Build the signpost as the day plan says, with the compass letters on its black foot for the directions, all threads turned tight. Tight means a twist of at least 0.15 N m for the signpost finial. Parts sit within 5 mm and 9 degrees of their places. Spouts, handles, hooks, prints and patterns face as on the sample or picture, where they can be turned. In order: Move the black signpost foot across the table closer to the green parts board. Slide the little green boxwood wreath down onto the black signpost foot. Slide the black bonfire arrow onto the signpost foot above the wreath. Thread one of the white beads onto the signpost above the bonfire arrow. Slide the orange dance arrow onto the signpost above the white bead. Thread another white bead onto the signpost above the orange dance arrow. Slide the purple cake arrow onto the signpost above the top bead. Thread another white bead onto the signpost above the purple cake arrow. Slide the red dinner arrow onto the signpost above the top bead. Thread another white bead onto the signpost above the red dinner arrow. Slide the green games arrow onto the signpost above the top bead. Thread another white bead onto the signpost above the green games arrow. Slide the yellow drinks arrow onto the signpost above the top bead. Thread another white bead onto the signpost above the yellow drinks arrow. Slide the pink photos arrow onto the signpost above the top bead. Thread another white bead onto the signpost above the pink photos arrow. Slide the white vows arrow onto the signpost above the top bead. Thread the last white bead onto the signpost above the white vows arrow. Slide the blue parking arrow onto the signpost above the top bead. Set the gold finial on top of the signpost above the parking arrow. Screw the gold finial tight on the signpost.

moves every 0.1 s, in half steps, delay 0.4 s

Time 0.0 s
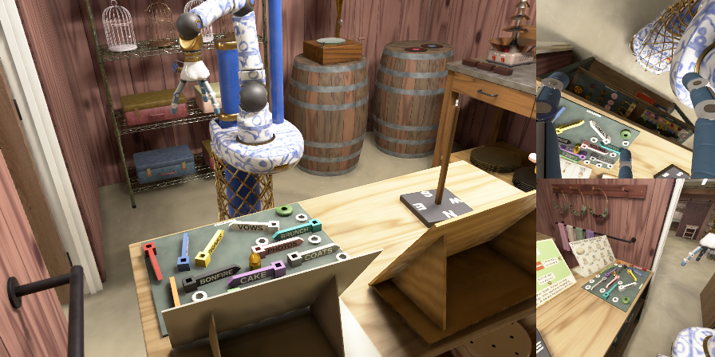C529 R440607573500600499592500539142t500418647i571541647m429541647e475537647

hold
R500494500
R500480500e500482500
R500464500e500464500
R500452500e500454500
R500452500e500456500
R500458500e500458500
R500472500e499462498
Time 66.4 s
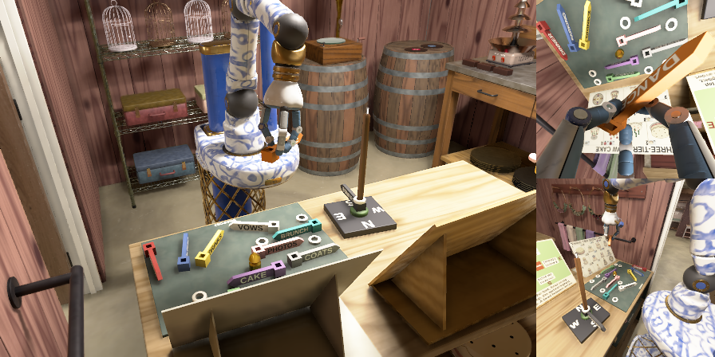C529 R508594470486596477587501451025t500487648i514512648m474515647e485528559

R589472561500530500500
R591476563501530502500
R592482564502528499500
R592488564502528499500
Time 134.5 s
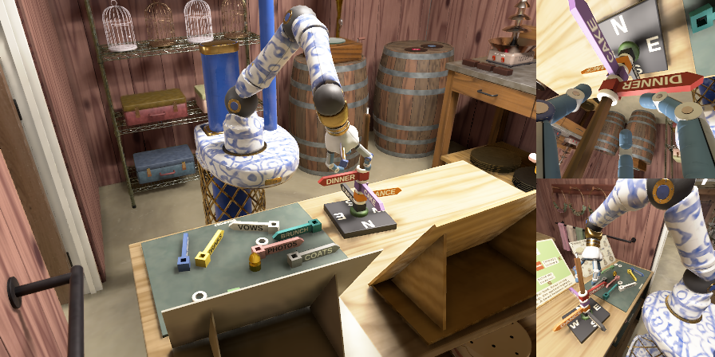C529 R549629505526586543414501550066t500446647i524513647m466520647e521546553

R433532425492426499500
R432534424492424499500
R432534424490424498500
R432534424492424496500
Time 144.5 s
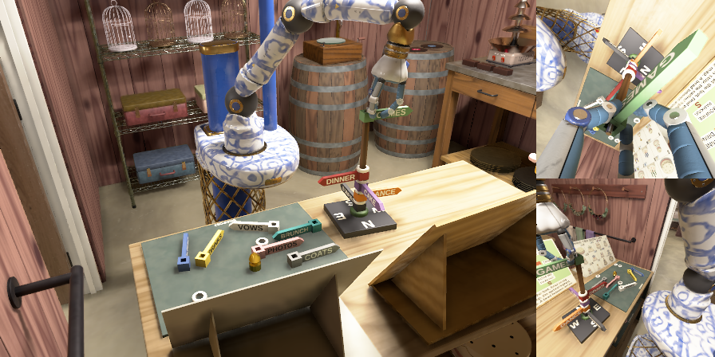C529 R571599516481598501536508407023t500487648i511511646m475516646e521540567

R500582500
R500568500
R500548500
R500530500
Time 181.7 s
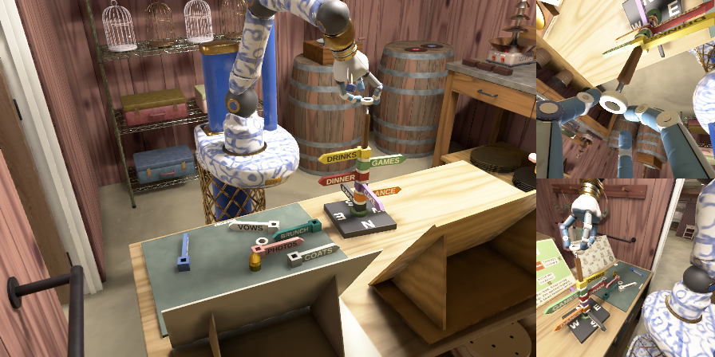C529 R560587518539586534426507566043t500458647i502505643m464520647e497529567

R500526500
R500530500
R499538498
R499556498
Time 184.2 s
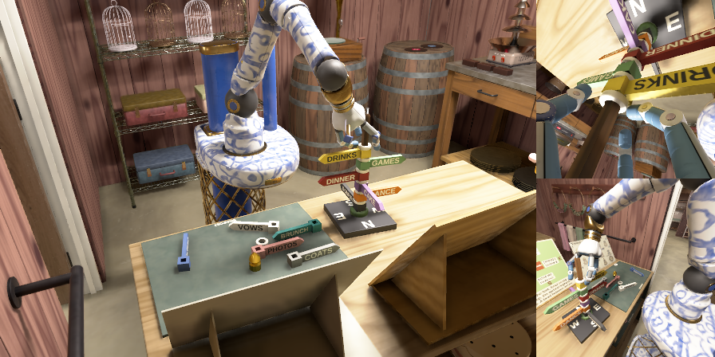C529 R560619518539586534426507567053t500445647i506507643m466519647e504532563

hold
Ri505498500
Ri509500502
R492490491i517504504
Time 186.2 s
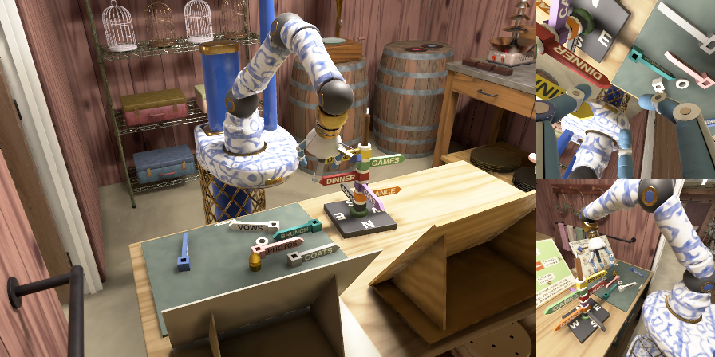C529 R525630490485592537414506450065t500445647i523514647m466519647e512547541

R447558474493424495500
R447558474494422492500
R446560472495424491500
R449564472496424493500
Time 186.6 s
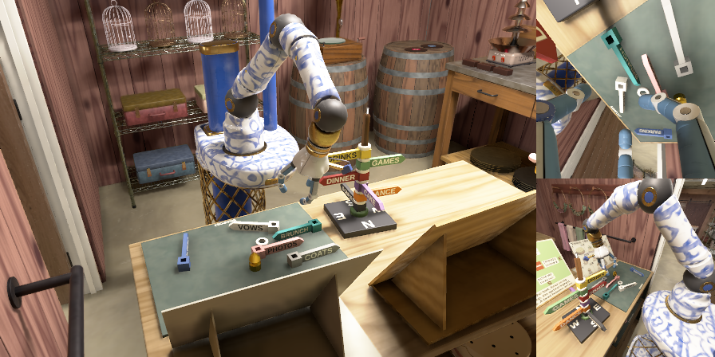C529 R514642483472594520453505412065t500445647i523514647m466519647e511547540

R450562474499424493500
R457554476499434493500
R466540481498450494500
R481524490499468496500
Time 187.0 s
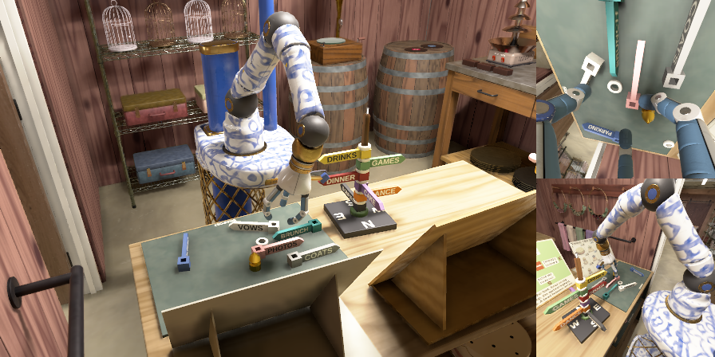C529 R503655477471596501506503400065t500445647i523514647m466519647e506545538

R492510496
hold
hold
Rt500502500m502499500
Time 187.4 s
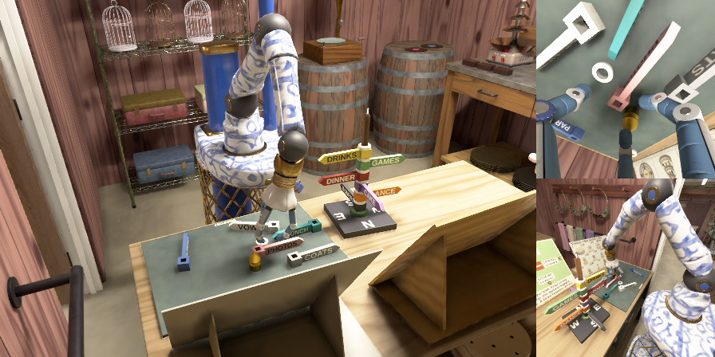C529 R496664472477597490543501410065t500445647i523514647m466519647e501546534

Rt500524500i496498500m503498500
Rt500523501
Rt500522500
Rt500516499
hold
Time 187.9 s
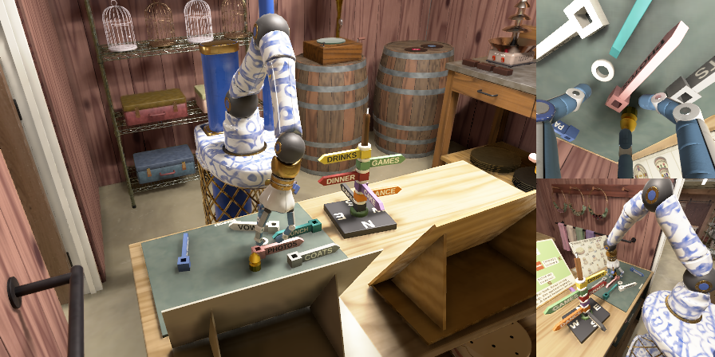C529 R496664472477597490544501410063t500447647i523514647m467519647e500546534

hold
hold
hold
hold
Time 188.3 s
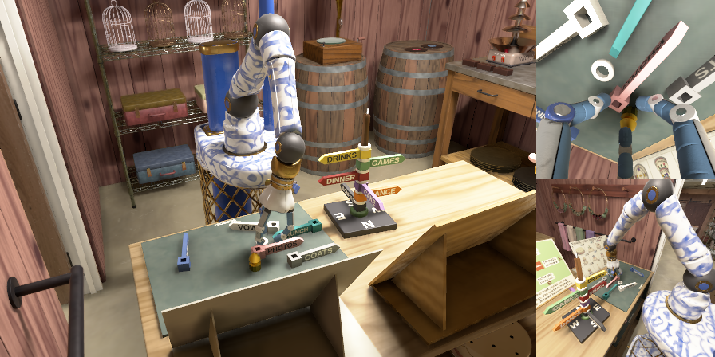C529 R496664472477597490544501410040t500476647i520512647m469518647e500546534

R500528500
R500552500
R500556500
R500538500
R498520501
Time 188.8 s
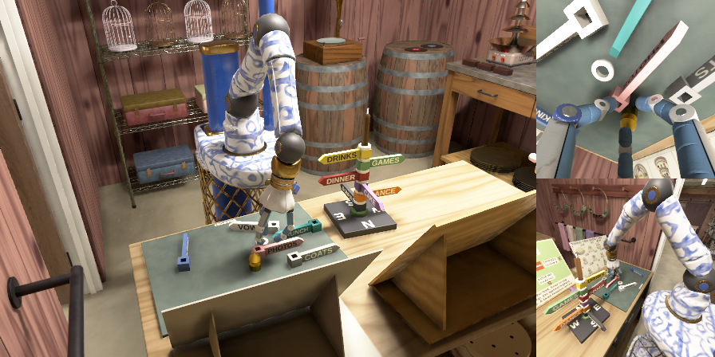C529 R496665472477597490544501410037t500479647i519512647m469518647e500546534

hold
hold
Rm500501500
Rt500505501i496497500m506497499
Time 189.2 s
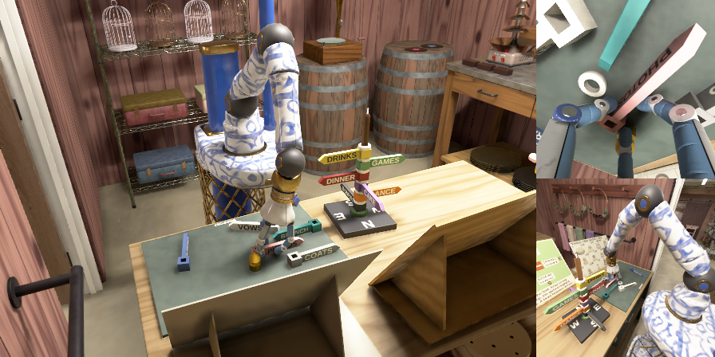C529 R496675472477597490544501410037t500479647i519512647m469518647e503552529

Rm506497500
Rt500505501i496497500
Rt500506500i495497499
Rt500506500i495497499m504497500
Rt500507499i495496499m505496499
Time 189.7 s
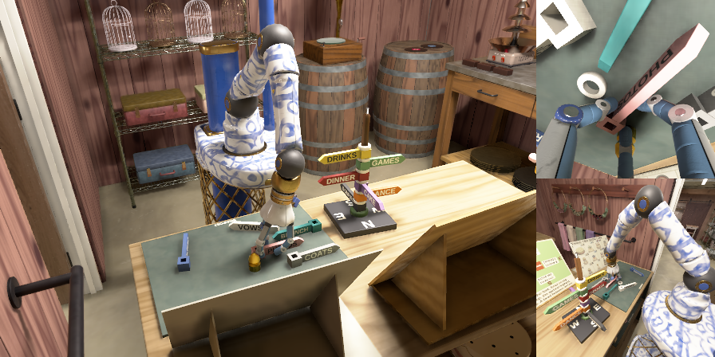C529 R496675472477597490544501410030t500482648i517510647m473516647e503552529

Rt500509497i495494498m506494498
Rt500512495i494493497m506493498
Rt500515492i495492496m506493497
Ri496491496m505492497
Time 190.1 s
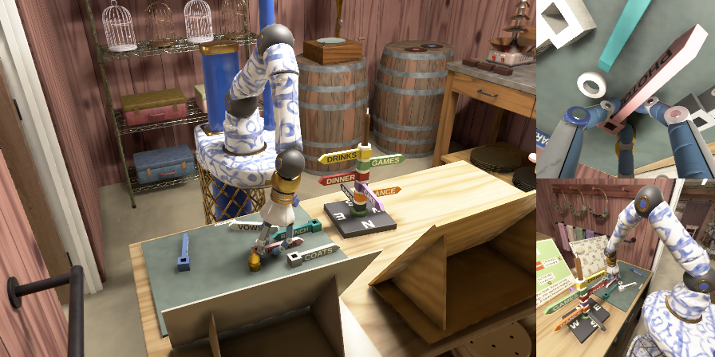C529 R496675472477597490544501410026t500485650i514510648m475516647e503551529

hold
Rt500509496m501498499
Rt500509497m501497499
R500496500m502495499
R500474500m503492498
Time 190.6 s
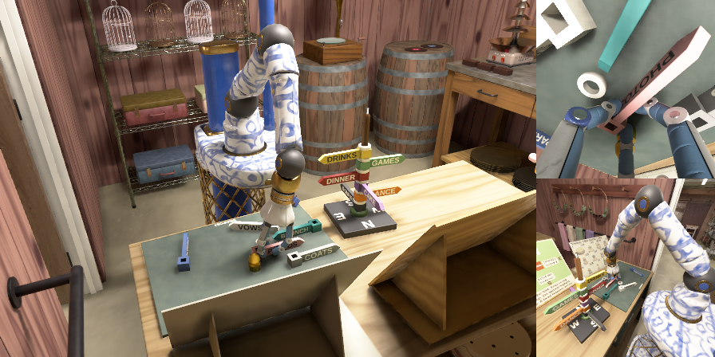C529 R496675472477597490544501410025t500486648i514510647m475516647e503552529

R501450502m504490498
R510422502i497493497m505490497
R521404503500502500500
R531394506
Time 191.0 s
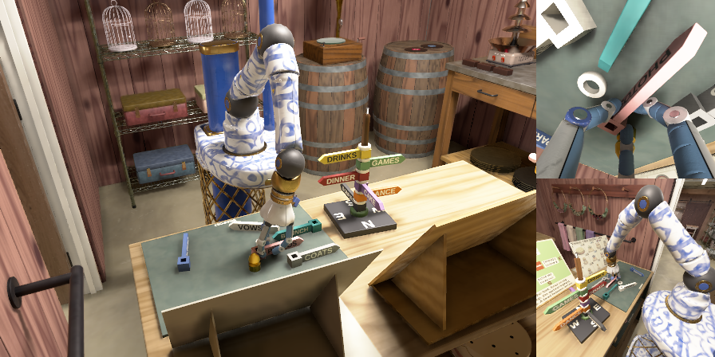C529 R496673472477597490544501410025t500485649i514509647m474516647e503550530

R539396512500504500500
R544400516
R548400517501504502500
R551402520
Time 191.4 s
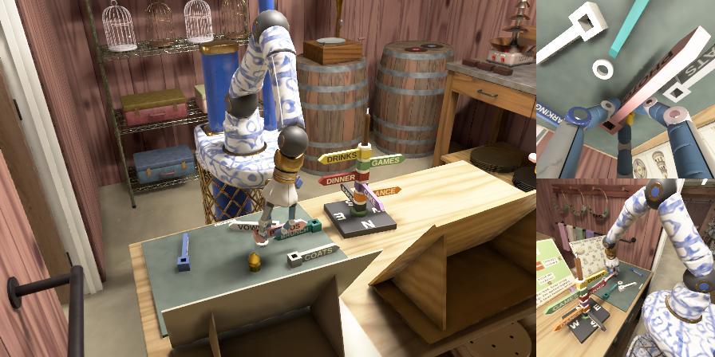C529 R499655473477597490543501410025t500484650i513509647m474513646e499541539

R553404524501504502500
R557406528
R558410530500504500500
R561412533
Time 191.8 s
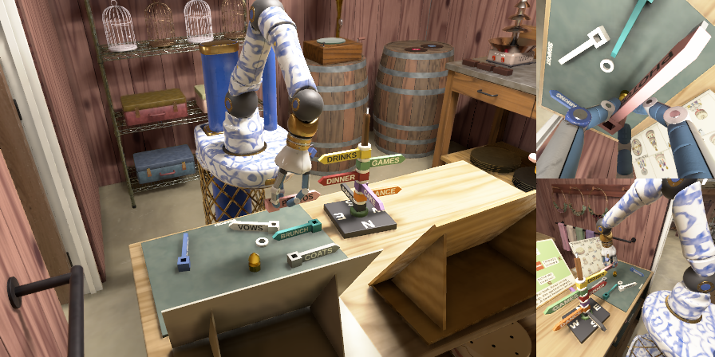C529 R509634477476597490541501409025t500484650i513509647m474513646e498535549

R562416534502504499500
R566418536
R567422538501504502500
R573426541
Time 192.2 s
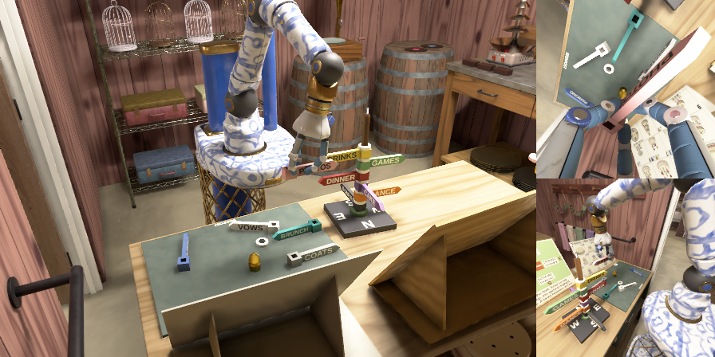C529 R521615483476597491539501408025t500484650i513509647m474513646e497532557

R575430544500504500500
R578436547502504499500
R580442550
R584452552501502502500
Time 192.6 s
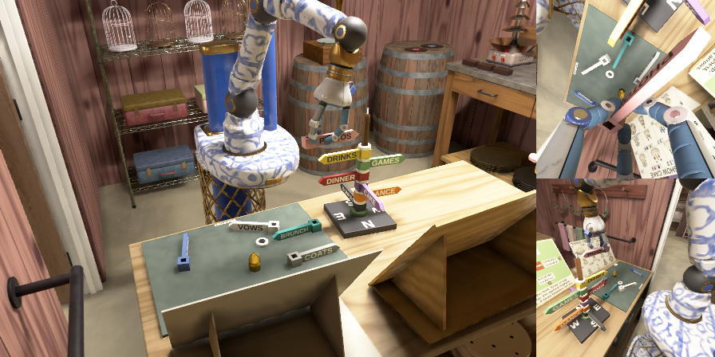C529 R535598492476597491537501407025t500484650i513509647m474513646e499531560

R590462556501504502500
R591478557
R588492557500504500500
R571502548
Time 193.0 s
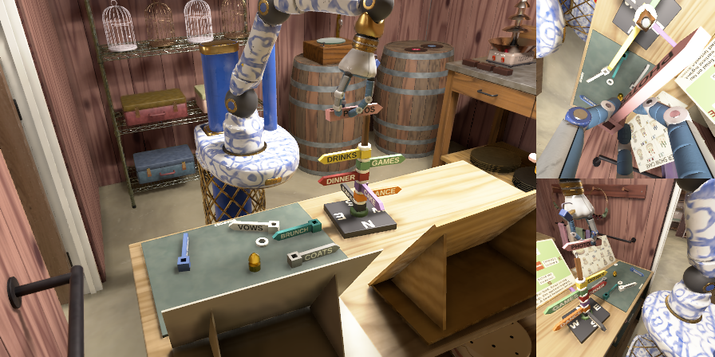C529 R551585502476597492535501406025t500484650i513509647m474513646e506534561

R551508536
R525506518
hold
hold
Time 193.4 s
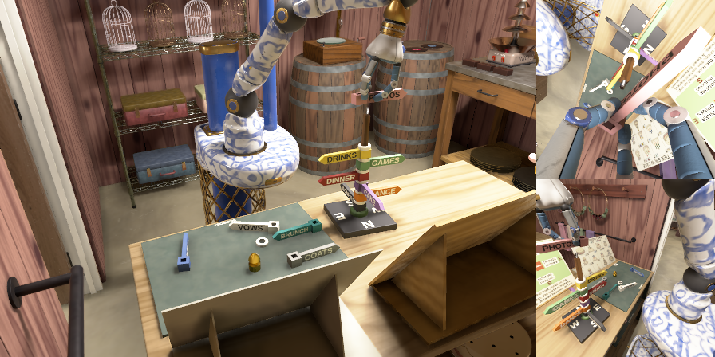C529 R568583514475597493533502406025t500484650i513509647m474513646e517539561

hold
hold
R500508497510500502500
R502518493518498506500
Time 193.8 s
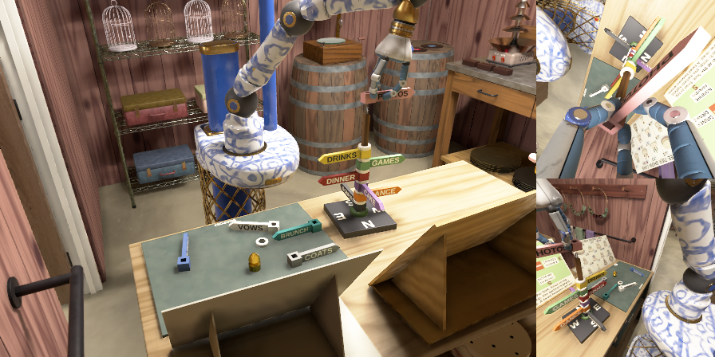C529 R571583516475597493533502406025t500484650i513509647m474513646e519541561

R504526492518498506500
R502530496514500504500
R498528501
R498526501503500500500
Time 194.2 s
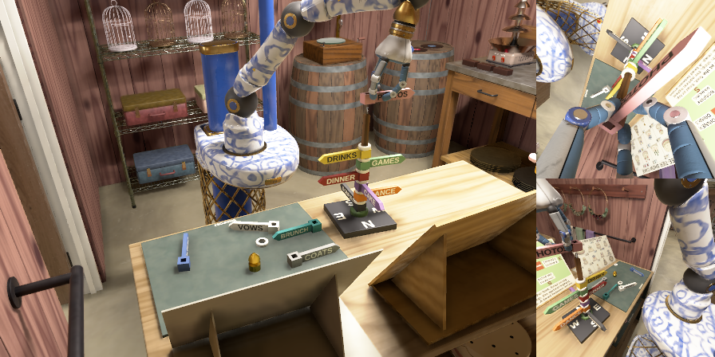C529 R572585516474596499533508406025t500484650i513509647m474513646e521544558

R500524500
R500524500
R500526500
R500532500
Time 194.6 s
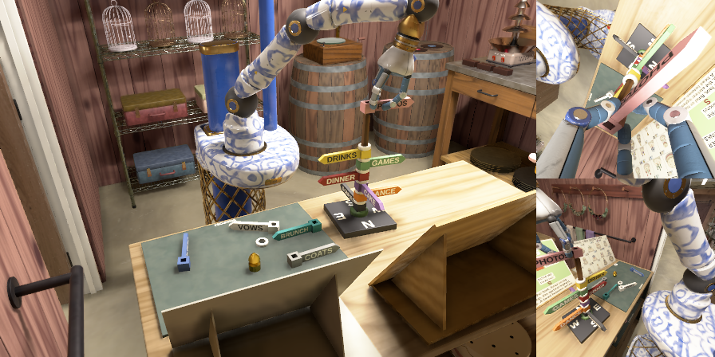C529 R572591515472596505533515407025t500484650i513509647m474513646e523546556

R500550500
R500568500
R500568500
R500556500
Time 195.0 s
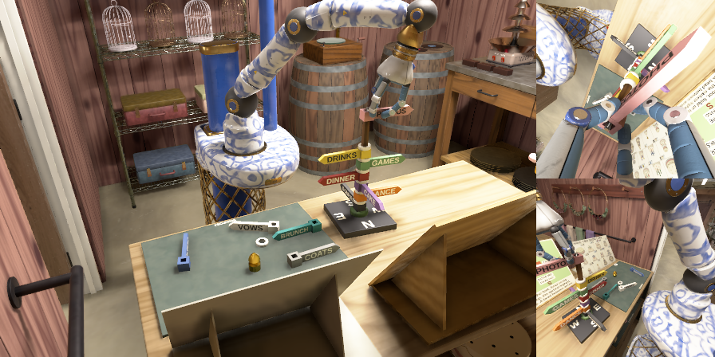C529 R572597515472596505533515407025t500484650i513509647m474513646e522545556

R500540500
R500528500
hold
hold
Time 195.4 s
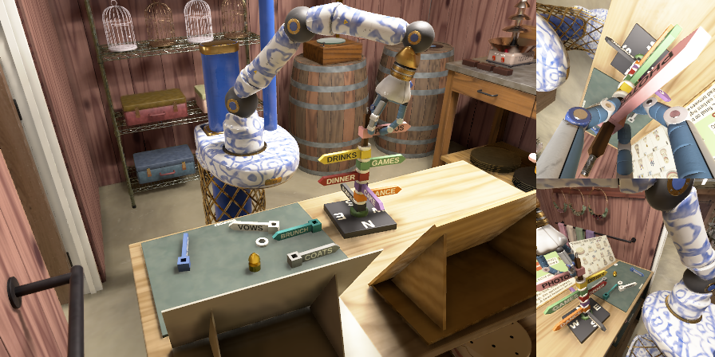C529 R572610515471596505533515407025t500484650i513509647m474513646e522545556

hold
R500500500t500508497i498495498m501501500
Rt500503499i499498499
Rt500499500i501500500m499500500
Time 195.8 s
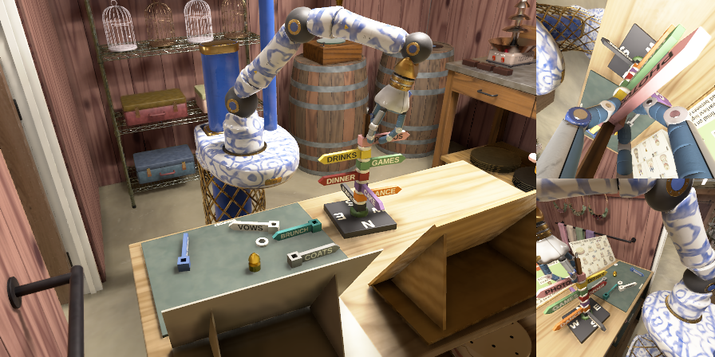C529 R572614516472596505533515407025t500484650i513509647m474513646e522545556

R502496499t500498500i501500500
R514480501t500498500i502501500m498500500
R527464498t500498499i503501500m497501500
R540458480t500495499i506502500m495503500
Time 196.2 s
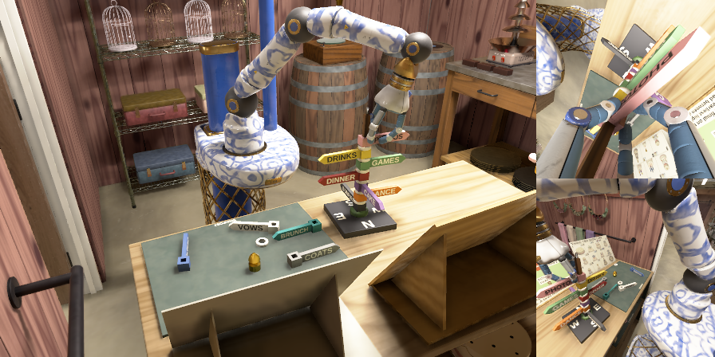C529 R572614516472596505533515407026t500484650i513510647m474515647e522545556

R540464454t500487498i510504500m491506500
R513490427t500484498i513506500m488508500
R480520410t500489498m491506500
R452540413500498503500m496503500
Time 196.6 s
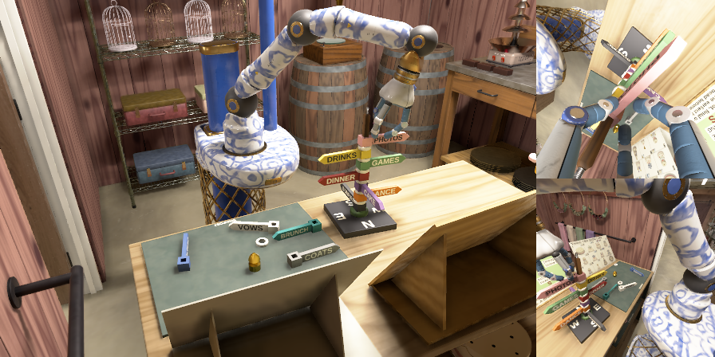C529 R577608514472596505533515407033t500480649i516511647m471515647e526549554

R438550422498496504500t500500499m501500500
R431554435494496505500m503499500
R426556442494496505500m504498500
R420560447494494505500m504498500
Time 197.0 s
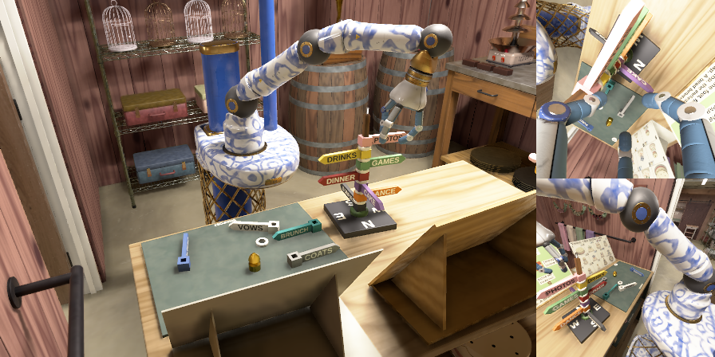C529 R575610498471596506533515407060t500465647i528517647m460522647e530559544

R419560452494494505500m504497500
R417560459492494506500m504497500e480480501
R415560463494494508500m505497500
R414560468494494508500
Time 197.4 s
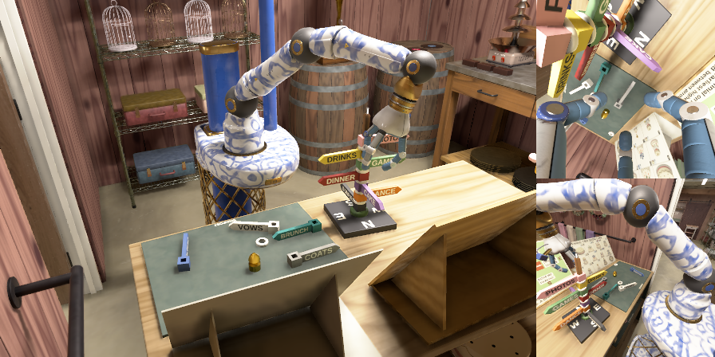C529 R560622485468595501536514408057t500466647i529517647m464521647e523555541

R413560470494494505500m503499500
R413560476494494505500
R411562483492496506500
R412562487494494508500
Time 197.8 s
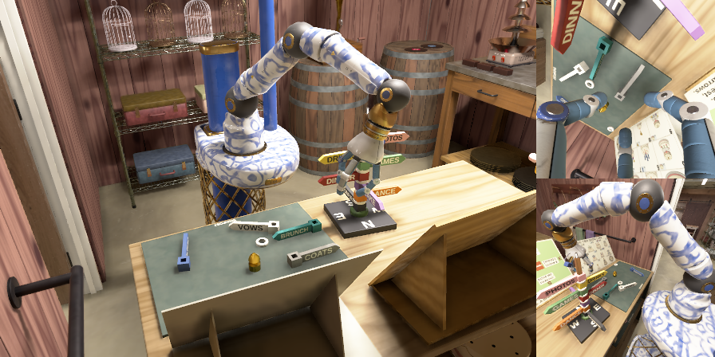C529 R542635476463593496539512409053t500466647i529517647m469518647e519552540

R408562493495494507500
R409560500494494505500
R408560508494494505500
R410558520492494506500
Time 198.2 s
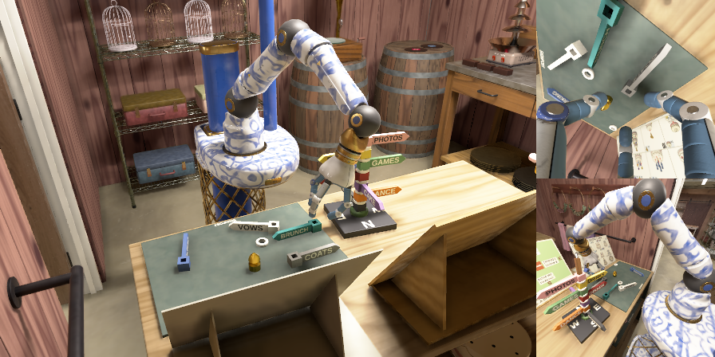C529 R524649472459591490542509410052t500466647i529517647m470517647e515550539

R415552529494496505500
R433540532495496504500
R452526529498498504500
R474512519498498504500
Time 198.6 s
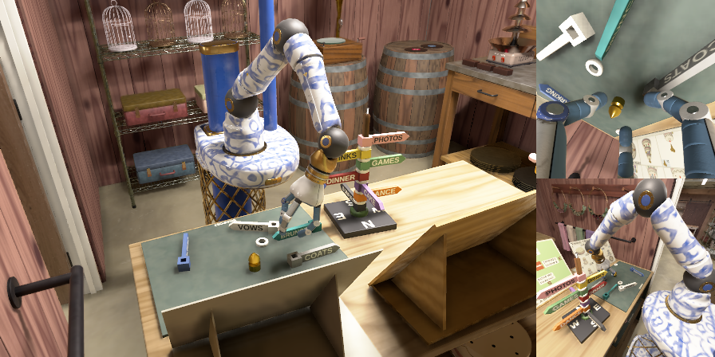C529 R505662473456588484546507411052t500466647i529517647m470517647e513550538

R492504506
R500500500500500500500
hold
Rt500489500i492495500m494503500
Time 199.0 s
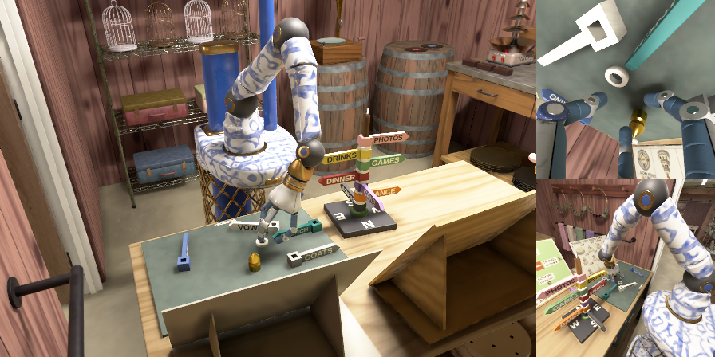C529 R494668478454587481547506412052t500466647i529517647m470517647e514549539

Rt500478500i491494502
Ri490494501
Ri489493499
Ri487492497
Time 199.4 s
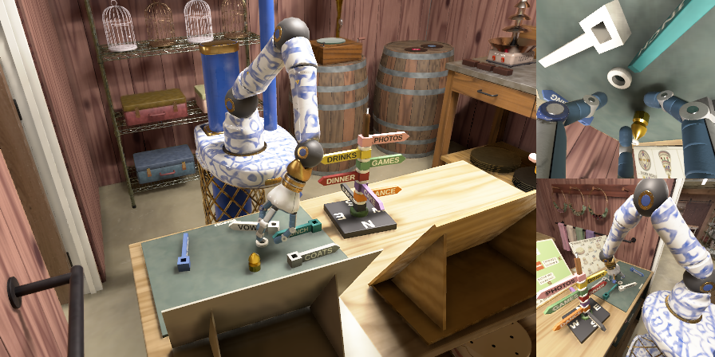C529 R494668479454587481547506412054t500464647i528516647m469518647e514549539

Ri487492496
Ri488493496
hold
hold
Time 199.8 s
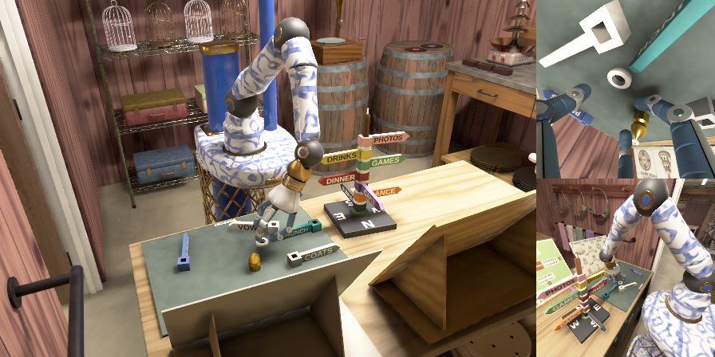C529 R494668478454587481547506412059t500445647i515508647m465520647e514549539

hold
R500528500
R500552500
R500554500
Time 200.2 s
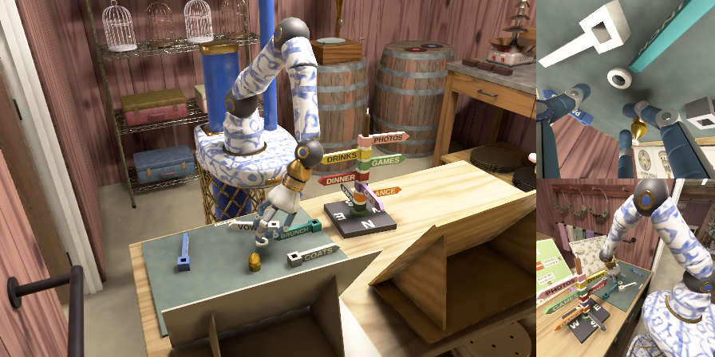C529 R494668478454587481547506412051t500444647i503501643m465520647e514549539

R498536501
R498520501
hold
hold
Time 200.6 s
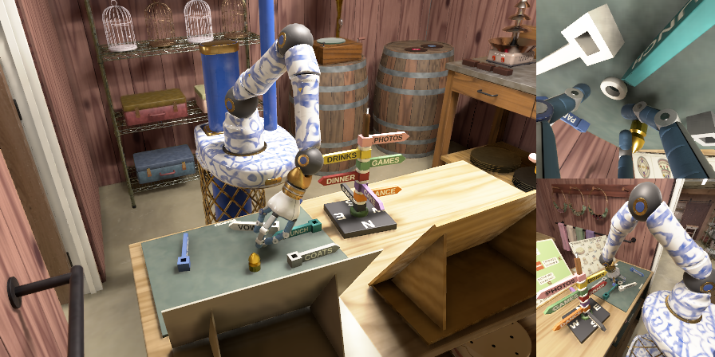C529 R494676478454587482547506412051t500444647i503501643m465520647e517555536

Ri501502501
Rt500512500i501503502
hold
Rt500512500i502503502
Rt500512499i503502502
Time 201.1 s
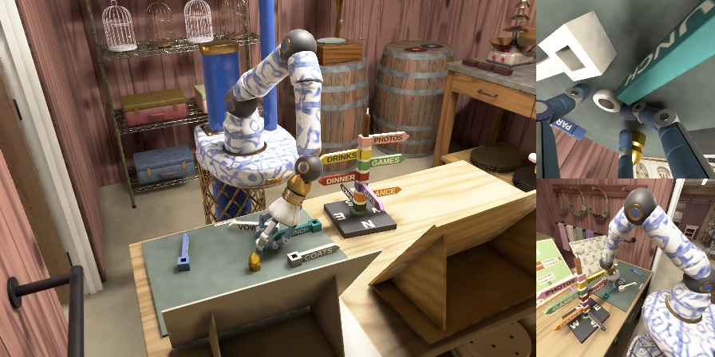C529 R494678479454587481547506412050t500444647i502501642m465520647e518556535

Rt500513499
Rt500514498i504499502
Rt500514497i505497501
Rt500515497i504495500
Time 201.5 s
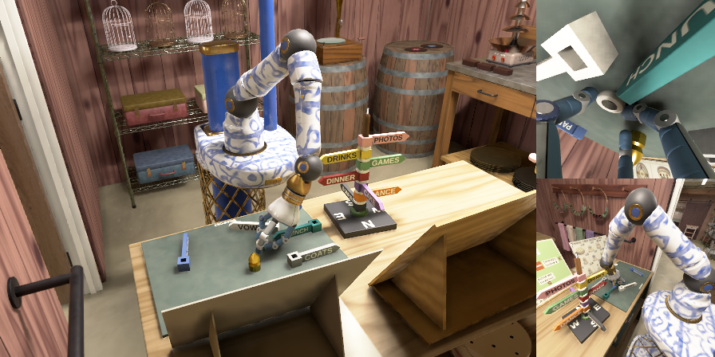C529 R494678479454587482547506412044t500455647i502503643m465520647e518556535

hold
hold
Rt500501500i502496500
R500500497
